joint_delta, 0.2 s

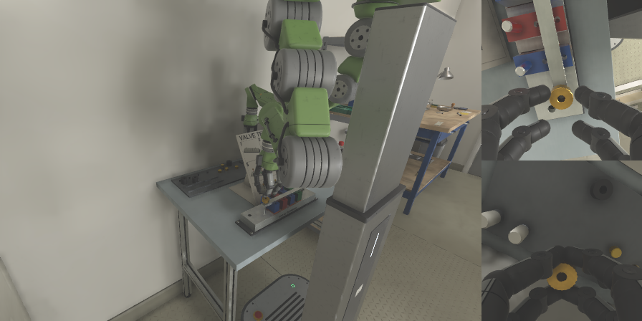R joints -6 14 26 63 135 127 22, 565 -143 140, 2 0 -100, -49 87 -1, 0, tips 20 -3 146, 18 8 146, -18 3 144, -18 -3 145. L joints -35 -52 5 145 138 122 160, 144 153 138, 0 0 -100, -97 23 0, 21, tips 19 19 147, 18 -18 147, -18 -18 147, -18 18 147. Torso joints 840. Base. Camera -329 688 551, 69 -60 -40, -64 -77 4

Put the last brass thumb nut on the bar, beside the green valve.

R486409627563391654404500t499515492i500477488m500482490r500520489 L499500500500499500501501t500499500i500500500m500499500r500500500 B500500500
